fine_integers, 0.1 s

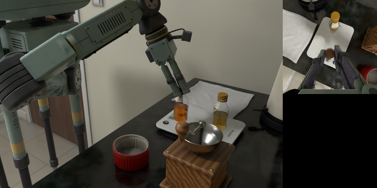R 619 110 130, 41 17 -90, 39 -92 0, 24. Camera 949 -520 434, -54 73 -42, 80 59 -1
61894,10994,13001,-29122,-5985,-6821,2393

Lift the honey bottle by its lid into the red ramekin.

61785,9789,15501,-29374,-5238,-6880,37
